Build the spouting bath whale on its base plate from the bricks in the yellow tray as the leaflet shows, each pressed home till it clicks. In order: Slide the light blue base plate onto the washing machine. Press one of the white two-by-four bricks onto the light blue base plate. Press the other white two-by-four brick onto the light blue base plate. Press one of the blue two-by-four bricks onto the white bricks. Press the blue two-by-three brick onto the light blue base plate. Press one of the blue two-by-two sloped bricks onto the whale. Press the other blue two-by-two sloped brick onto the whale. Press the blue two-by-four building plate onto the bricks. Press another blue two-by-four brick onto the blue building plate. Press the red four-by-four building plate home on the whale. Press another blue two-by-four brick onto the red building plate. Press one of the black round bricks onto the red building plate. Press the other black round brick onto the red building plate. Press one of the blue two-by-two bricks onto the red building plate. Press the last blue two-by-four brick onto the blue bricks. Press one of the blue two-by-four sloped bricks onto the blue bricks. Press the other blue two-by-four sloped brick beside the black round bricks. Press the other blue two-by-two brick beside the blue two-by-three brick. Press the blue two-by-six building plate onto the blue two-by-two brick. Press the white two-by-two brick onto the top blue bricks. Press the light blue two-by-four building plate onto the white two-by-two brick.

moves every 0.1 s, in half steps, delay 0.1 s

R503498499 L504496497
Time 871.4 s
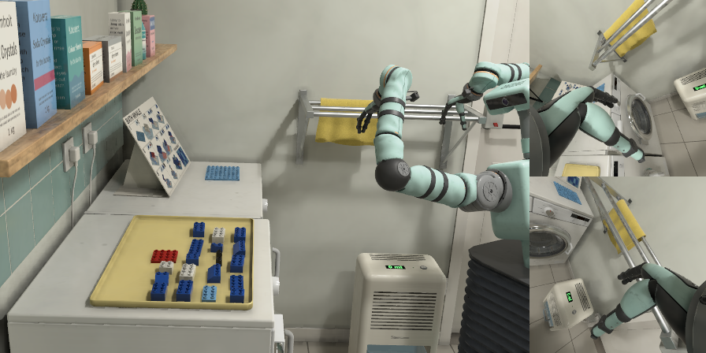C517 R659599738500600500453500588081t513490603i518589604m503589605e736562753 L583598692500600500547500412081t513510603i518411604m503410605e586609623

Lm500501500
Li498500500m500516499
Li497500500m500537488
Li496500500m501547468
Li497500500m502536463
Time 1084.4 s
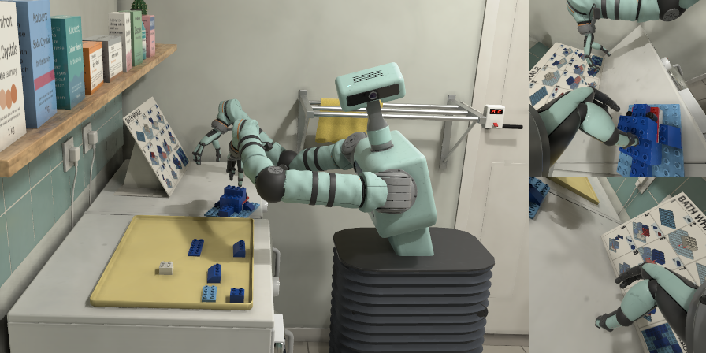C517 R453648776501600500414501448064t513501604i518578605m503578605e528646777 L480640701500600499544499410039t514496606i513427606m505464563e508614611

L511482373500518500500t499500500
L510492370499516497500t499499500i500499500
L510498370499516497500
L511502369498516499500
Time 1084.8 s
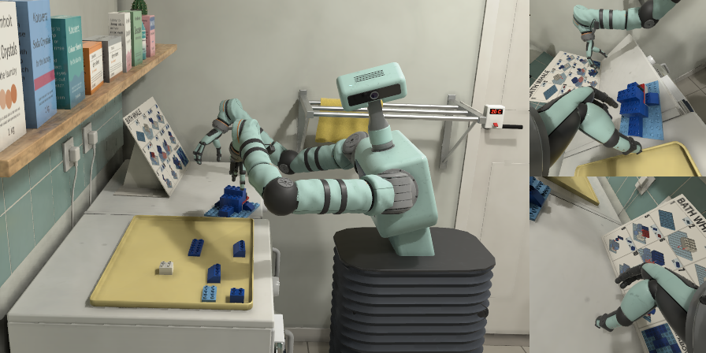C517 R453647776501600500414501448064t513501604i518578605m503578605e528646777 L482636675499600501533501405047t513502605i513420605m505464563e513616588

L513506368498516499500
L513510370499516497500
L510518370497516496500
L511526373497516496500
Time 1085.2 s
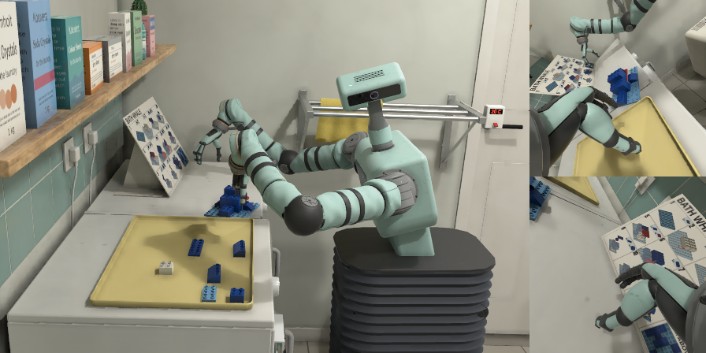C517 R453647776501600500414500448064t513501604i518578605m503578605e528646777 L485637650499600501523501403047t513502605i513420605m505464563e526619566

L510538379499516497500
L511550391498516499500
L508556428498512499500
L504554466498508499500
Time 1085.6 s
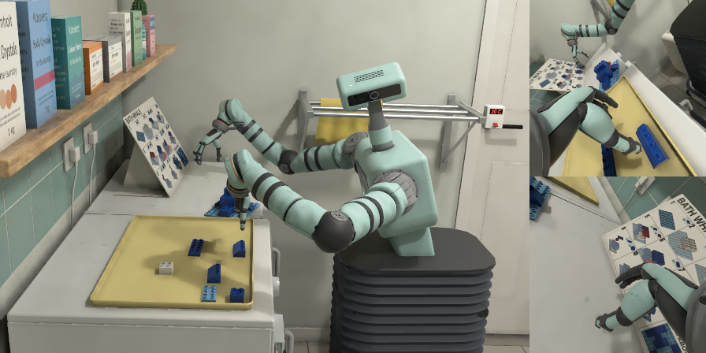C517 R453647776501600500414501448064t513501604i518578605m503578605e528646777 L487646621499600501509501400047t513502605i513420605m505464563e541623553

L502532487
L501508498
hold
L503498499
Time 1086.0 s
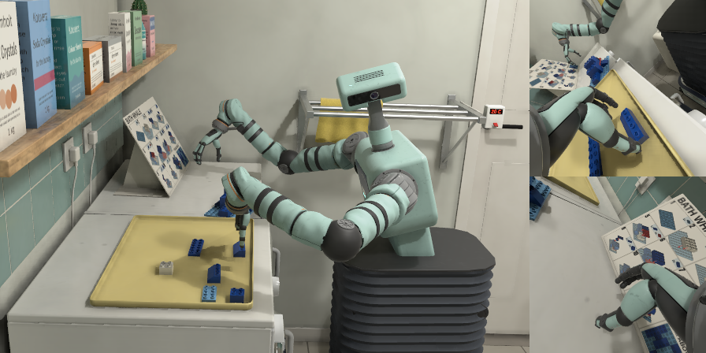C517 R453647776501600500414501448064t513501604i518578605m503578605e528646777 L487654616500600500506500400047t513502605i513420605m505464563e543626551

L503500499
L502510501
L503520504
L503522504
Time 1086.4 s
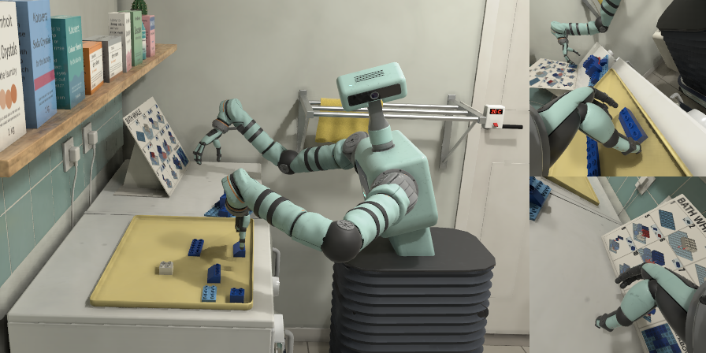C517 R453647776501600500414501448064t513501604i518578605m503578605e528646777 L487656616500600500506500400047t513502605i513420605m505464563e543626551

L502520501
L503514499
Lt500498500i500503500
Lt500493500i500506500
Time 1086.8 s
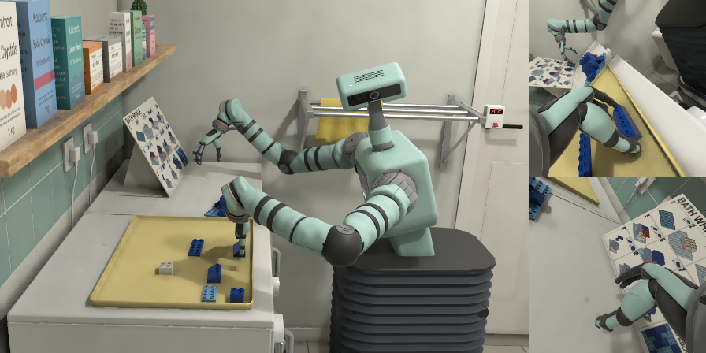C517 R453647776501600500414501448064t513501604i518578605m503578605e528646777 L487660617500600500506500400047t513501605i513420605m505464563e544629551

Lt500490500
Lt500497500i500506500
hold
Lt500492500i500513500m500500498
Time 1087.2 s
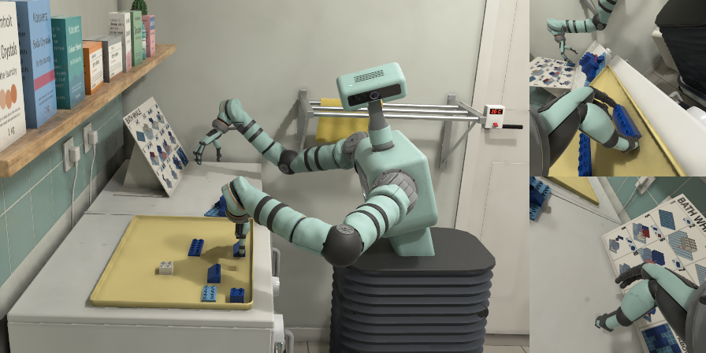C517 R453647776501600500414501448064t513501604i518578605m503578605e528646777 L487660617500600500506500400041t513497605i513424605m505464563e544629551

Lt501482500i501519500m500500497
Lt501480499i501519499
Lt501478499i502520499m500500497
Li502520498m500500497
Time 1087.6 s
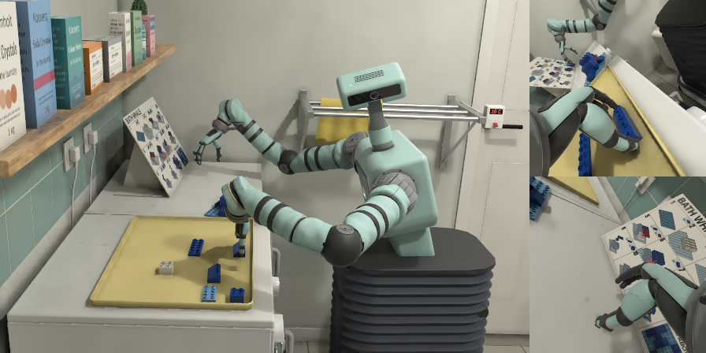C517 R453647776501600500414501448064t513501604i518578605m503578605e528646777 L487660617500600500506500400040t513497605i512427605m505464560e544629551

Lt501479499
Lm500500497
L503494499
L503472499
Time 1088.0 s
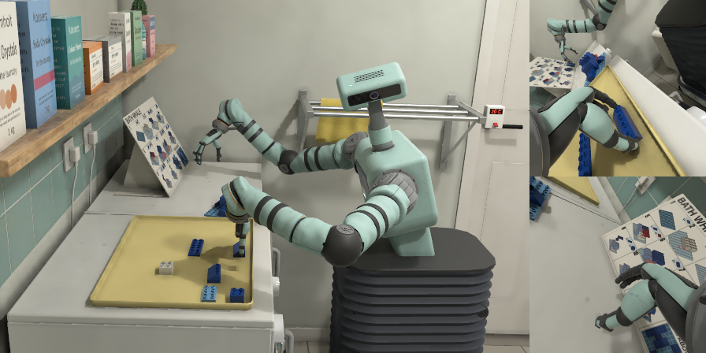C517 R453647776501600500414501448064t513501604i518578605m503578605e528646777 L487660617500600500506500400040t512497605i513427606m505463556e544629551

L502444505501498498500m500500498
L498422530501482498500
L495412558500464500500
L491424588499456502500m500499498
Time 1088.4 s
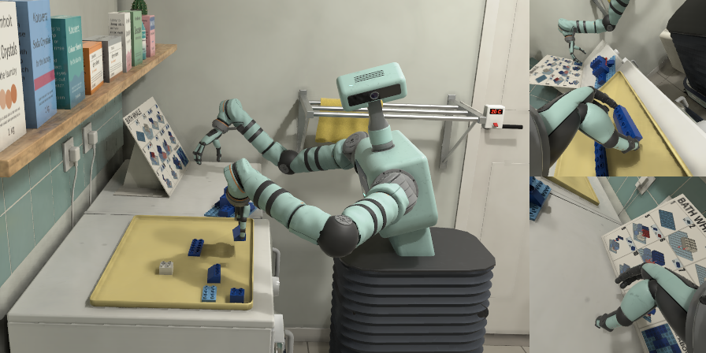C517 R453647776501600500414501448064t513501604i518578605m503578605e528646777 L487647621501600500516500401040t512497605i513427606m505463554e542624552

L488444611502454501500
L487462622502452501500
L487474626502452501500e428478580
L487480626501454503500e429478592
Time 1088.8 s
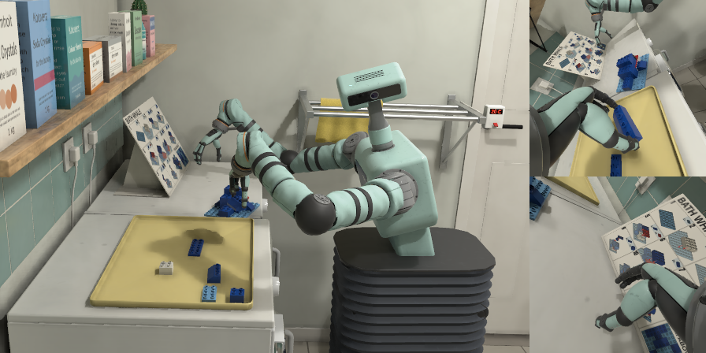C517 R453647776501600500414501448064t513501604i518578605m503578605e528646777 L483636645501600499549499413040t512497605i513427606m505462553e530615562

L487486628501454503500
L488494629501454503500
L487500626501452503500
L487510622503450504500
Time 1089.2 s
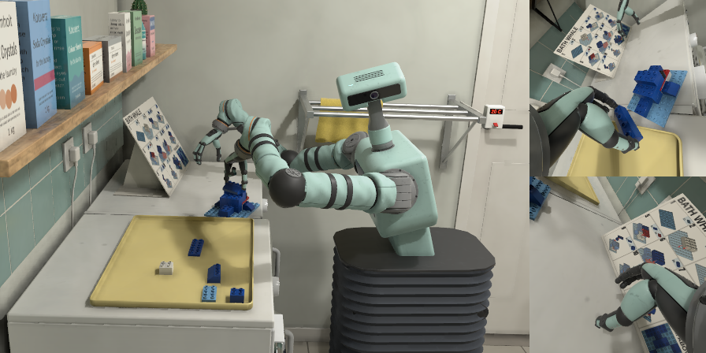C517 R453647776501600500414501448064t513501604i518578605m503578605e528646777 L480634673501600499576498435040t512497605i513427605m505462553e516608585

L490518612503450504500t503479499
L495528576501460503500
L499534538501474503500
L501522512503488504500
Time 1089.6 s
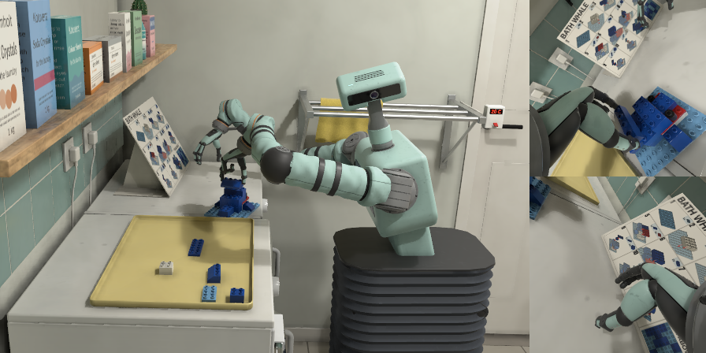C517 R453648776501600500414501448064t513501604i518578605m503578605e528646777 L478640694501600499593499464040t514497605i513427605m505462553e510601610

L500506500502496501500
hold
L503498499
hold
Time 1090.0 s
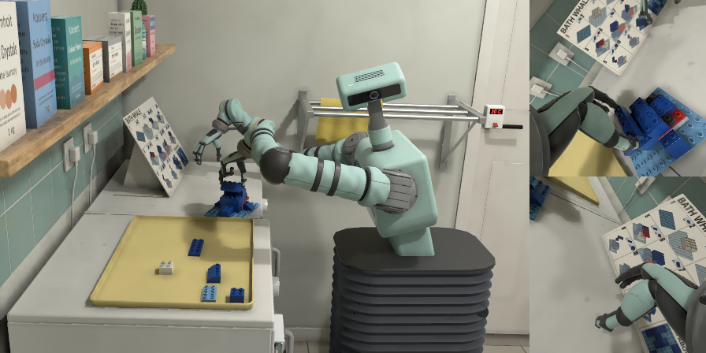C517 R453647776501600500414501448064t513501604i518578605m503578605e528646777 L477642695500600500594500467040t514497605i513427605m505462553e510602613

Lt500479498
L502506496
L499524497502502501500
L500526500
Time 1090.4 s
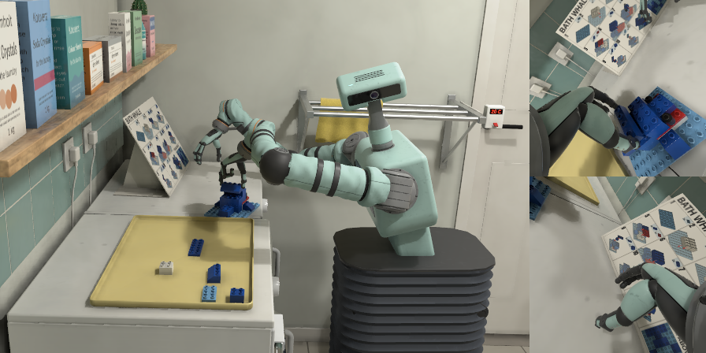C517 R453647776501600500414501448064t513501604i518578605m503578605e528646777 L477643695500600500594500467040t514497605i513427605m505462553e510603613

L503514504
L504504505499500502500
L505502503
L505502498
